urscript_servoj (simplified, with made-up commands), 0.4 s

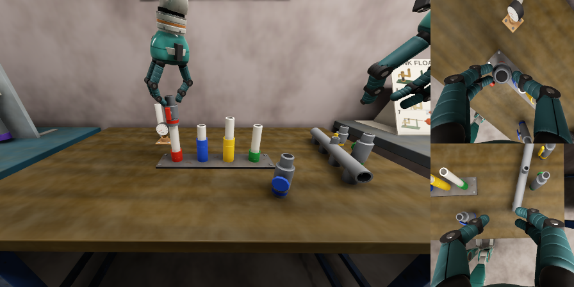R joints 54 79 -23 125 -106 90 -37, 469 -307 230, 43 1 -90, 1 -100 0, 44, tips 0 -31 145, 12 30 146, -12 30 147. L joints 97 36 -64 70 -111 99 2, 616 125 207, 22 20 -95, 66 -75 -1, 32, tips 0 25 145, 12 -24 146, -12 -24 146. Torso joints 463. Base. Head 0 25. Camera 199 0 263, 91 0 -42, 0 -100 0
right: servoj([0.9347, 1.3870, -0.4002, 2.1763, -1.8531, 1.5715, -0.6492])
right: rq_move(165)
right: set_thumb([0.000, -0.031, 0.145])
right: set_index([0.012, 0.030, 0.146])
right: set_middle([-0.012, 0.030, 0.147])
left: servoj([1.6922, 0.6289, -1.1125, 1.2142, -1.9401, 1.7266, 0.0309])
left: rq_move(190)
left: set_thumb([0.000, 0.025, 0.145])
left: set_index([0.012, -0.024, 0.146])
left: set_middle([-0.012, -0.024, 0.146])
set_torso([0.463])
set_base([0.000, 0.000, 0.0000])
set_head([0.0015, 0.4373])

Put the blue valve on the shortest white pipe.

right: servoj([1.0486, 1.2054, -0.5471, 2.2179, -1.9819, 1.6688, -0.4934])
right: set_middle([-0.012, 0.030, 0.146])
left: servoj([1.6778, 0.7892, -1.0496, 1.4440, -1.8923, 1.7738, 0.1190])
left: rq_move(164)
left: set_thumb([0.000, 0.032, 0.146])
left: set_index([0.012, -0.030, 0.147])
left: set_middle([-0.012, -0.030, 0.147])
